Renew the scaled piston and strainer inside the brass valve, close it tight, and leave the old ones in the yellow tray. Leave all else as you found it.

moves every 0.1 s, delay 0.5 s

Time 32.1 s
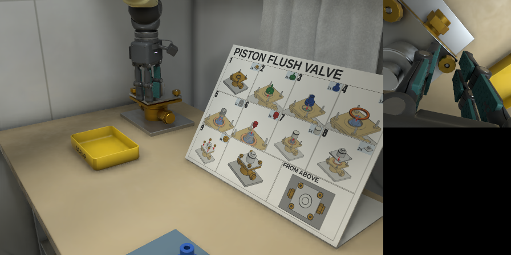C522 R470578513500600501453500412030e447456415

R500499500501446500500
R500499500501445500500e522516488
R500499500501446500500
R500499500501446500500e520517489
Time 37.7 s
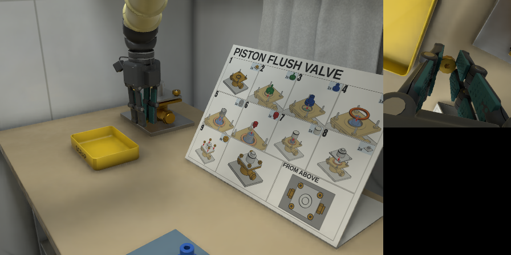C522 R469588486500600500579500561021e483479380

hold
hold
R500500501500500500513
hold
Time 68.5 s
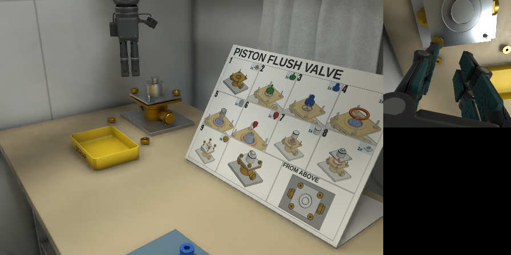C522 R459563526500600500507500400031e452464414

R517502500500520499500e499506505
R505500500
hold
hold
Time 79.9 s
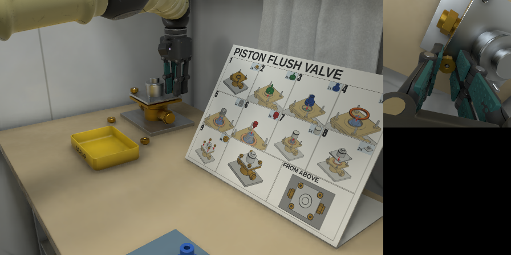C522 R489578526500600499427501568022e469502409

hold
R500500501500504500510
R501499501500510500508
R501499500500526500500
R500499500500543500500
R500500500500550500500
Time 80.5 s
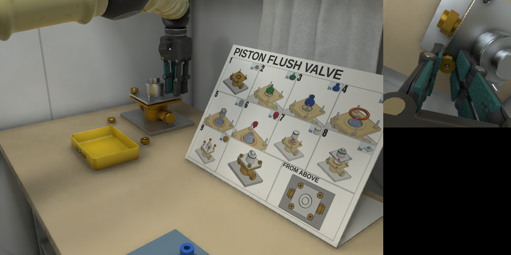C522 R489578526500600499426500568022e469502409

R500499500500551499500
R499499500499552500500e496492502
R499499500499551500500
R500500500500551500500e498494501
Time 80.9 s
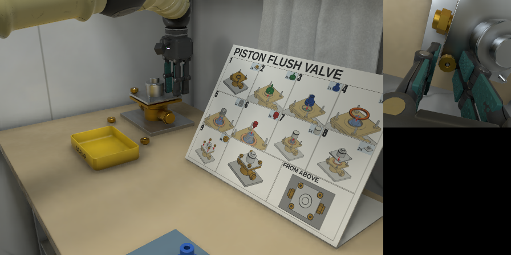C522 R490578526500600500449500586030e469501410

R500499500500552500500
R500500499500552500500
R500500500500551500500e497493501
R500499500499551500500
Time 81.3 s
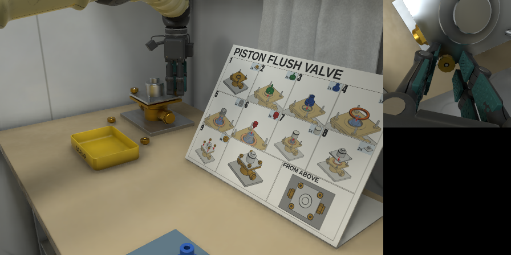C522 R490577526500600499526501597030e467497411

R500500500499552500500
R499499500500552500500e496492503
R499499500500552500500
R501500500500551500500
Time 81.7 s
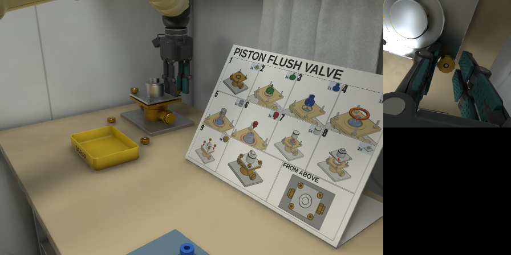C522 R490577526500600500587500550030e466493412

R500500500500551500500e495493503
R499499500500551500500
R499499500500551501500
R500499500499552501500e492492504
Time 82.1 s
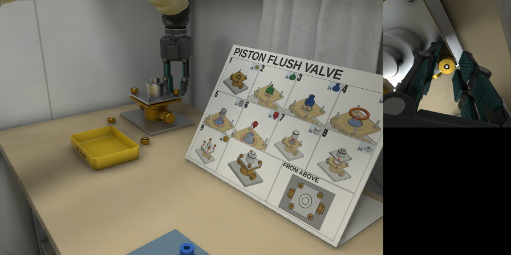C522 R489577526500600500596500472030e464490413

R500500500499552500500
R500500500500551500500e492491505
R499499500500552500500
R499500500499550500500e491493505
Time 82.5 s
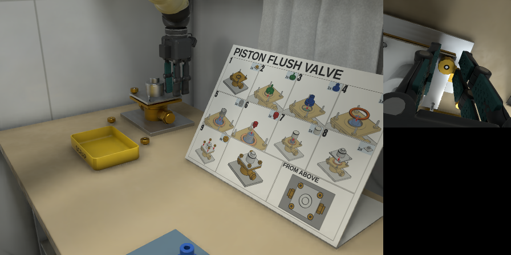C522 R490577526500600501548500412030e461486414

R500499500500531500500
R500500500500509500488
R500500500500498500500
R499500500500491500500
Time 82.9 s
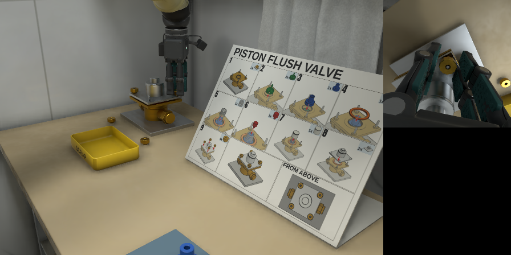C522 R489578526500600500461500408030e456481418

R500500501500473500500
R500500501501455500500e509508495
R500500501501447500500
R500500501501447500500e510511495
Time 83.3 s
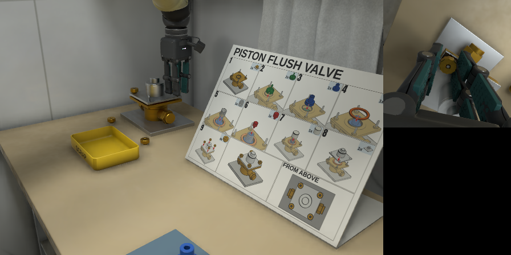C522 R489577526500600500438500422022e455480418

R500500501501447500500
R500499501501447500500
R500499501501448500500e509510494
R500500501501448500500
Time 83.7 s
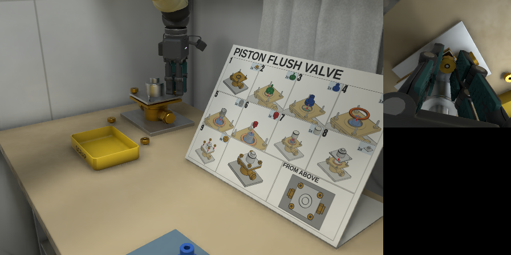C522 R489577526500600500481500402022e457481417

R500500501501447500500
R500500501501447501500e507510495
R500500501501447501500
R500499501501448501500e507510494
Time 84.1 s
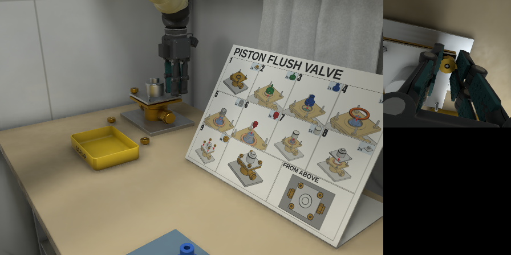C522 R489577526500600499557499418021e460485415

R500499501501448500500
R500499501501447500500
R500499501501447500500e506510496
R500499501501448500500
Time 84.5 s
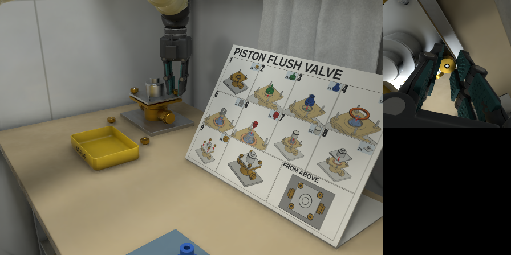C522 R489577526500600499599500484021e463489413

R501499501501448501500
R500499501501448501500e504508497
R500499501501447500500
R500499501501447500500e504508496
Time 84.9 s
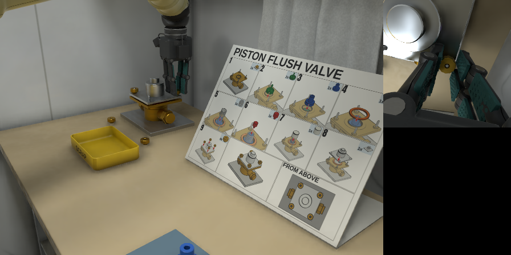C522 R489577526500600499581500559021e465492412

R500499501501448500500
R500499501501448500500e504507496
R500499501501451500500e506513494
R500499501501469501500
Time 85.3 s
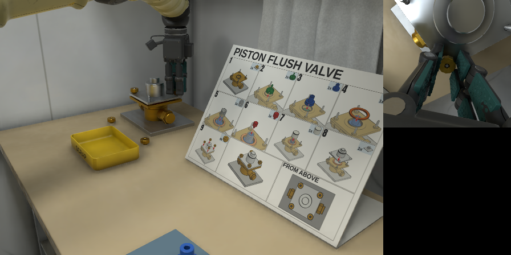C522 R489577526500600499515501599021e467496411

R501499501501489501500
hold
hold
R500500500500500500500
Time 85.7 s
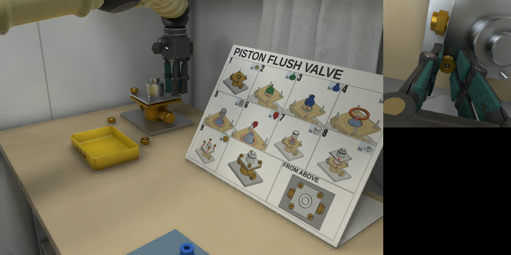C522 R489577526501600499434502575021e469501409

hold
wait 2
R500500500500503500510
R501500501501508500508
R501500501501525500500
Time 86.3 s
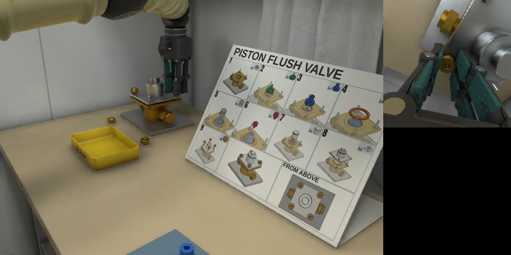C522 R489577526500600499427501568021e469502409

R500499500500543500500
R499499499499551500500
R500499500500552500500
R500499500500551500500e497492503
R500499500499551500500
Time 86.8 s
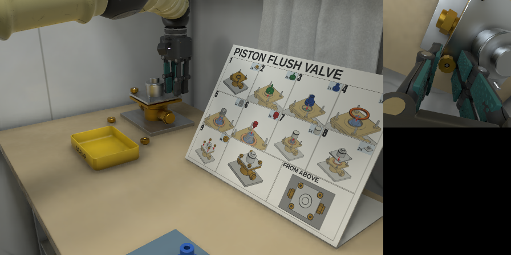C522 R490577526500600500431501573030e469502409

R500500500499552500500e496494502
R499499500500551500500
R500500500500551500500e498495500
R500499500500551500500
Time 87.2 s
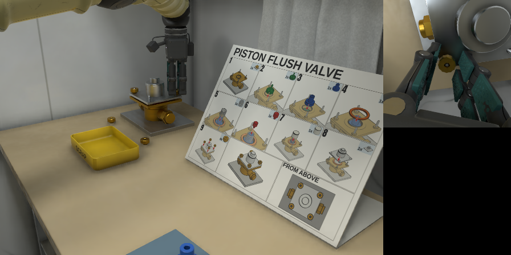C522 R490577526500600500497500600030e468497410

R500500500499552500500
R500499500499552500500e494491503
R499500500500551500500
R500500500500551500500e495491502
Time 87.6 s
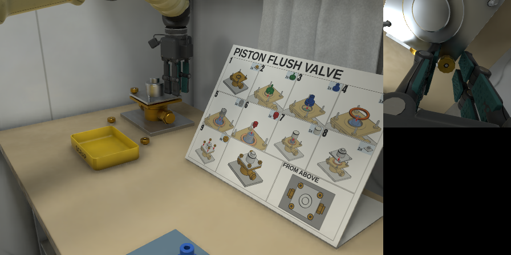C522 R490577526500600500569500573029e466494411

R500499500500551500500
R499499500500551500500e496493503
R500499500499552500500
R500500500499552500500
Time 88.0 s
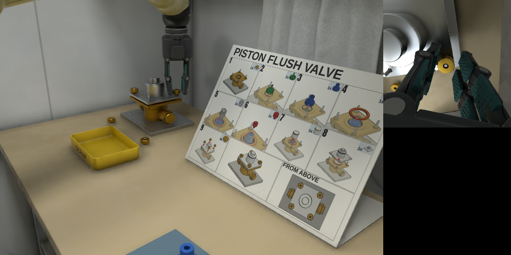C522 R490577526500600500600500502030e464491413

R499500500500551500500e493491504
R499500500500551500500
R501499499500551500500
R500499500500552500500e492491505
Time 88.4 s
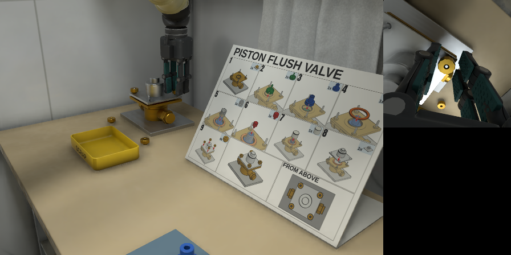C522 R489577526500600500572500430030e462487414

R499500500500550500500
R500500500500531500500
R500499500500510500484
R499500500500498500500
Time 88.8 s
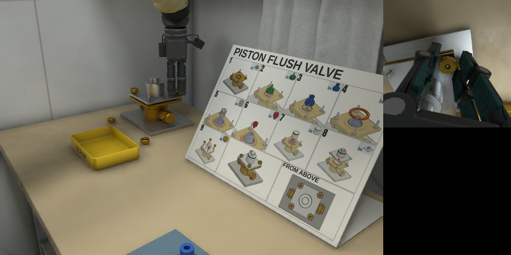C522 R489577526500600500500500400030e458483416

R499500500500491500500
R500500501500473500500
R500499501500454500500e510510494
R500499501501447500500
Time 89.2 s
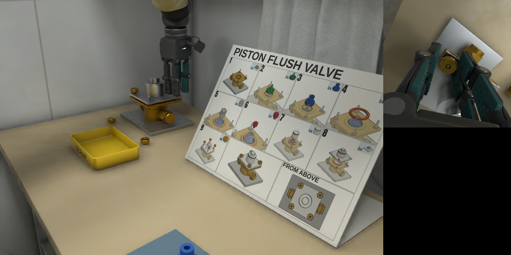C522 R489577526500600500437500422029e455479418

R500499501501447500500
R500499501501448500500e510511495
R500499501501448500500
R500499501501447500500
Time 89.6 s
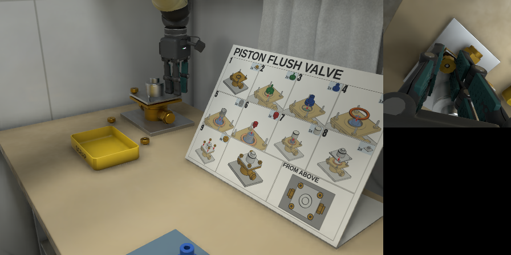C522 R489577526500600500453500411021e456480418

R500499501501447500500e509511495
R500499501501448500500
R500499501501448501500
R500499501501448501500e507511496
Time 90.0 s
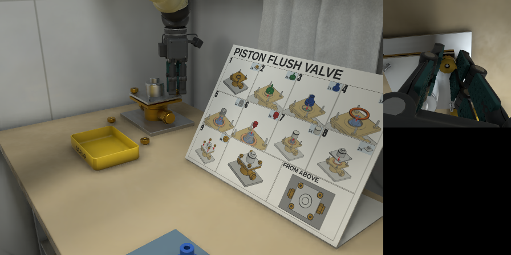C522 R489577526500600500531500405021e460485415

R500499501501448500500
R500499501501448501500
R500499501501447501500e506510495
R500499501501447500500
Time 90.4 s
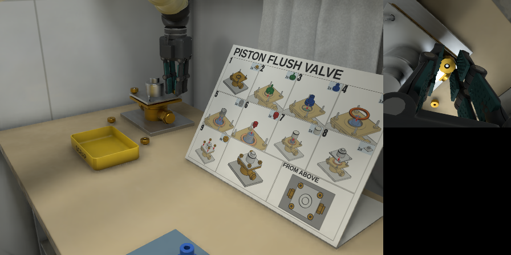C522 R489577526500600499590499456021e463488413

R500499501501448500500
R500499501501448500500e505508496
R500499501501448501500
R500499501501448501500
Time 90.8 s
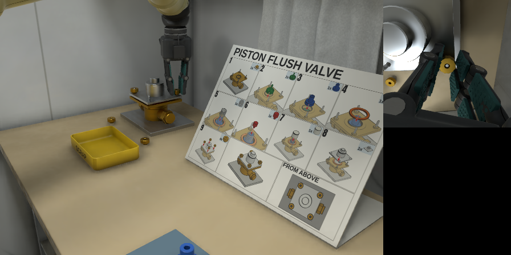C522 R489577526500600499595500532021e465492412

R500499501501448500500e504508497
R500499501501448500500
R500499501501448500500
R500499501501448500500e505511496
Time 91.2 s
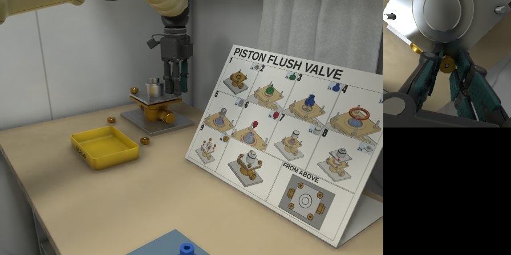C522 R489577526501600499542501591021e467495411

R500499501501449501500e506515495
R500499501501451501500e505514495
R500498500501466500500
R500497500501487500500
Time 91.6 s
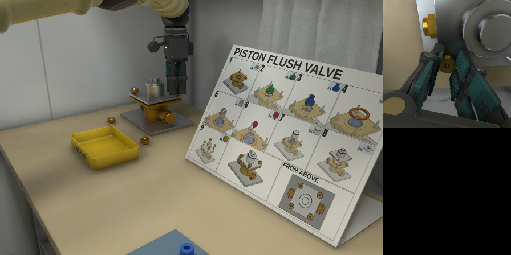C522 R489577526500600499466501594021e468499410

R500496501
hold
hold
R500490500
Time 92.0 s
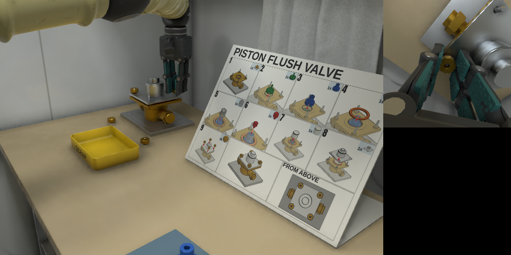C522 R489577526500600499410500543021e470504409

R500480499500503500500e501491497
R499472494500519500500e504484492
R498471486500535500500
R499476474500543500500e509456477
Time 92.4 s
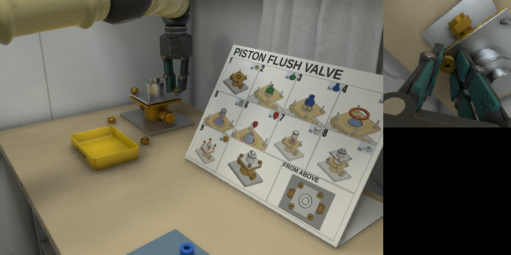C522 R489576526500600500405500532021e470504408

R499484464499545501500e509450469
R498492457499545501500
R498499453499545501500
R498507456499546501500e513477464
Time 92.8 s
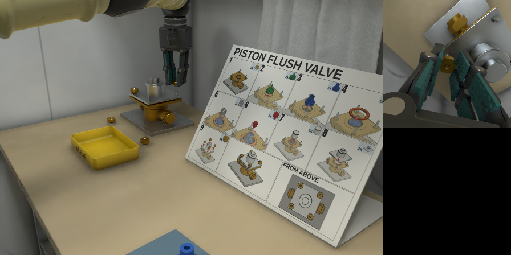C522 R489569525500600500410500544021e471499407

R498514463499546501500e509484473
R498526473499547501500e504491485
R499536483499548501500e501499497
R500545490499549500500e499506507
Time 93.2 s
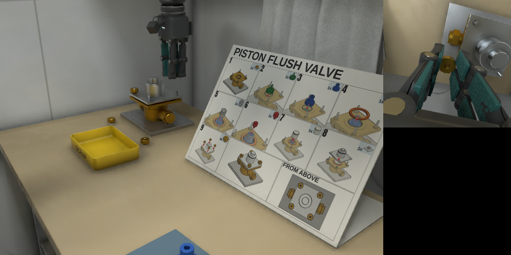C522 R488561511501600500457500590021e476480393

R500549496500547500500e497510514
R499546500500542500500e495511517
R499539501500537500500e495510515
R500530500500525499500e497510511
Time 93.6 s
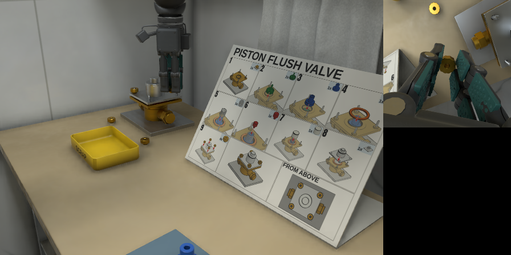C522 R487568494500600500527500596021e480472381

R500523499
R500513499
R499504500500500500500
R499500500
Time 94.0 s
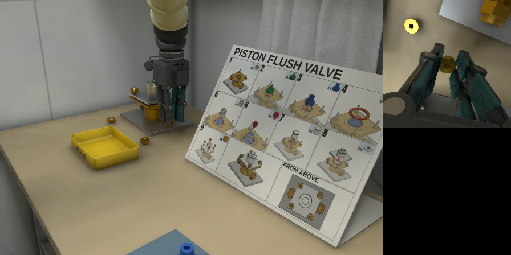C522 R487589492500600500583501556021e479476386

hold
hold
hold
hold
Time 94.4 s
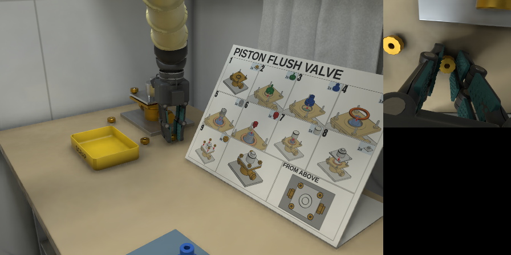C522 R487600492500600500593500536021e478480390

R500501500
hold
hold
R500501500500500500513
hold
R500501500
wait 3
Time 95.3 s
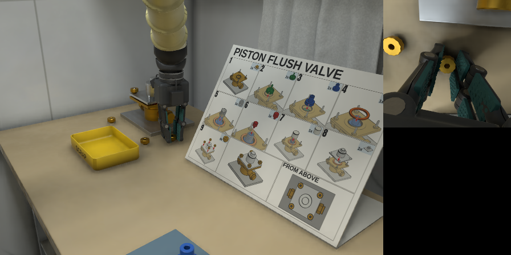C522 R487599492500600500593500536021e478480390

R500491500
R500481500500503500500
R500470500500516500500
R499461500500531500500e491470496
R499455500500541500500e487464496
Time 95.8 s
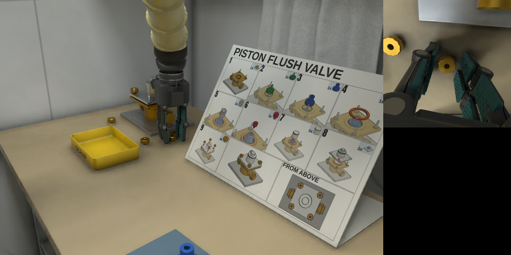C522 R487600492500600500593500536034e478481390

R499453501499545500497e483462499
R495456506499546501500e479465505
R491462512500546501500e475469511
R486472519499546500500e471476519
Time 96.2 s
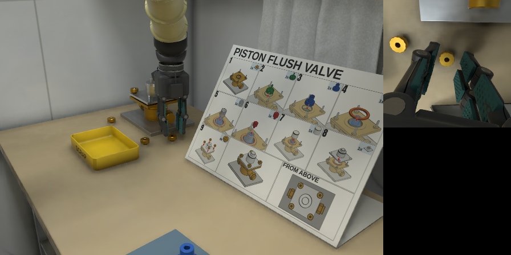C522 R487592492500600500597500526034e476475389

R481481526499546500500e468483528
R475491533499546500500e465490535
R472497537500546500500e462496539
R470499539500546500500e461501540
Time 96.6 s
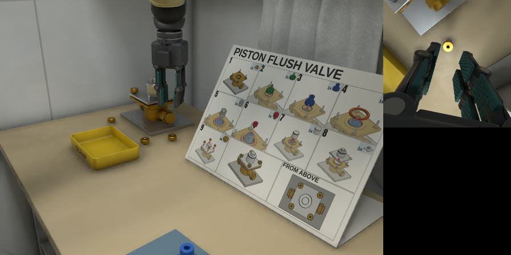C522 R485570493500600500588501452031e466455390

R472499537500542500500e465504535
R483500523500526500500e489509517
R494501507e515512496
Re526514487
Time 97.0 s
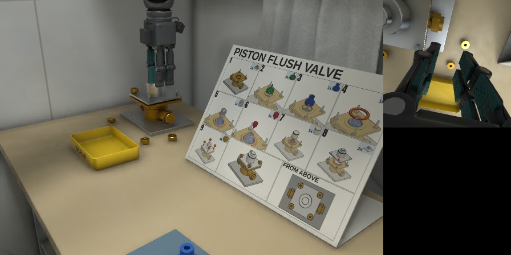C522 R478563504500600500543500410031e455451400

Re528517486
Re527520487
Re525521488
R500500500e524523489
